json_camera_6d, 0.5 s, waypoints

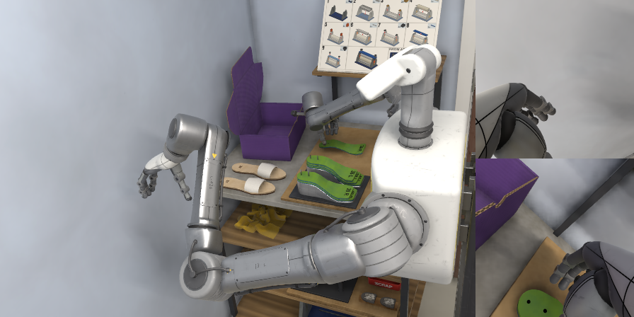R 360 -88 2072, 24 85 47, 44 -53 73, 62, tips 12 12 134, 25 90 135, 6 90 135, -12 91 131. L -184 90 1372, 14 84 52, 91 9 -40, 104, tips 9 10 133, 25 -112 135, 6 -113 135, -11 -113 131. Base. Camera 1119, -14 -84 -52
{"right": {"position": [0.360, -0.088, 2.072], "rotation": [-0.866, -0.036, 0.499, 0.440, -0.528, 0.727], "gripper": 0.062, "thumb": [0.012, 0.012, 0.134], "index": [0.025, 0.090, 0.135], "middle": [0.006, 0.090, 0.135], "ring": [-0.012, 0.091, 0.131]}, "left": {"position": [-0.184, 0.090, 1.372], "rotation": [0.384, -0.532, 0.755, 0.912, 0.091, -0.400], "gripper": 0.104, "thumb": [0.009, 0.010, 0.133], "index": [0.025, -0.112, 0.135], "middle": [0.006, -0.113, 0.135], "ring": [-0.011, -0.113, 0.131]}, "base": [0.000, 0.000, 0.000]}

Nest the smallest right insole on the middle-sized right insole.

{"right": {"position": [0.362, -0.077, 2.080], "rotation": [-0.871, -0.036, 0.490, 0.433, -0.529, 0.730], "gripper": 0.061, "thumb": [0.012, 0.012, 0.134], "index": [0.025, 0.090, 0.135], "middle": [0.006, 0.090, 0.135], "ring": [-0.012, 0.091, 0.131]}, "left": {"position": [-0.184, 0.090, 1.372], "rotation": [0.384, -0.532, 0.754, 0.912, 0.092, -0.399], "gripper": 0.104, "thumb": [0.009, 0.010, 0.133], "index": [0.025, -0.112, 0.135], "middle": [0.006, -0.113, 0.135], "ring": [-0.011, -0.113, 0.131]}, "base": [0.000, 0.000, 0.000]}
